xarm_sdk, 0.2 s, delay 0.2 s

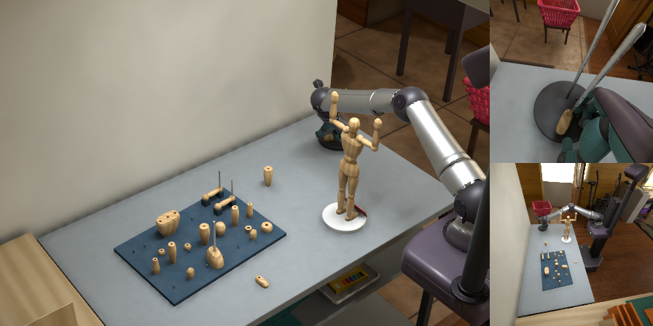R 755 -177 29, 36 7 -93, -36 -91 -21, 27, tips 16 17 107, 16 76 108, 6 44 74, -10 40 66, -22 39 59. Base. Camera -703 1328 1517, 62 -49 -61, -62 -79 0
arm.set_servo_cartesian([755.2, -177.3, 29.0, -167.2, -17.5, -25.5])
arm.set_gripper_position(243)
arm.move_thumb(16.3, 17.4, 106.7)
arm.move_index(16.1, 76.3, 107.8)
arm.move_middle(6.5, 43.5, 74.5)
arm.move_ring(-9.9, 40.2, 65.8)
arm.move_little(-21.7, 39.0, 59.1)
base.move(0.0, 0.0, 0.0)

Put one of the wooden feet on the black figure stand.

arm.set_servo_cartesian([758.9, -177.9, 21.5, -167.2, -17.5, -25.4])
arm.move_thumb(16.2, 17.3, 106.7)
arm.move_index(16.1, 76.3, 107.7)
arm.move_middle(6.5, 43.3, 74.4)
arm.move_ring(-9.9, 40.2, 66.0)
arm.move_little(-21.4, 38.9, 58.6)
base.move(0.2, 0.0, 0.0)
